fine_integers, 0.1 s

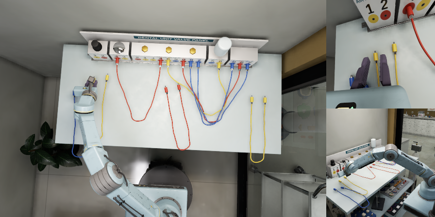R 707 386 82, 77 0 -64, -1 -100 -1, 25. Base. Camera 494 35 1264, 9 1 -100, 5 -100 0
70652,38592,8248,-28378,196,-13326,2527,0,0,0

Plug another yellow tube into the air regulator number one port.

69510,39859,6373,-28399,285,-13331,2527,10,3,-3
